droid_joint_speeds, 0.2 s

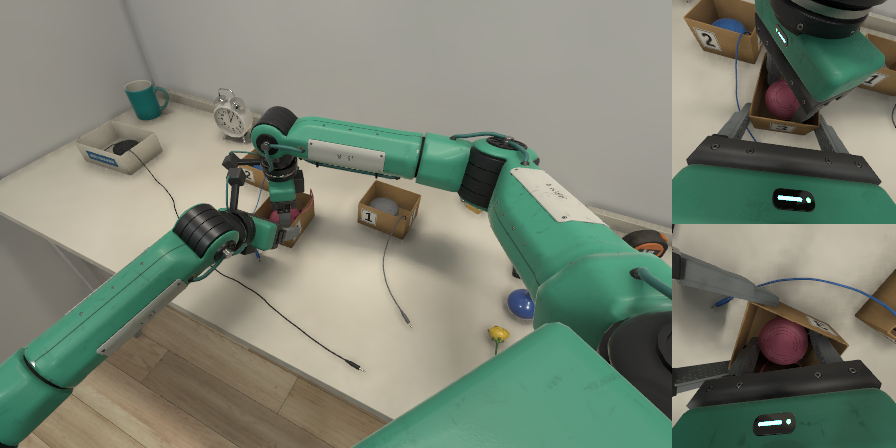R joints 70 35 -75 85 -105 90 -25, 661 -203 807, 1 3 -100, 95 -31 0, 74. L joints 54 10 -69 91 -143 54 22, 634 -169 824, 47 -61 -64, -79 -61 0, 88. Torso joints 559. Camera 127 -40 1351, 61 -33 -72, -48 -88 0

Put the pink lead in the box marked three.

[0.04, 0.01, 0.02, 0.02, 0.03, 0.05, 0.01, 0.33, 0.00, 0.00, 0.00, 0.00, 0.00, 0.00, 0.00, 0.25, 0.000]
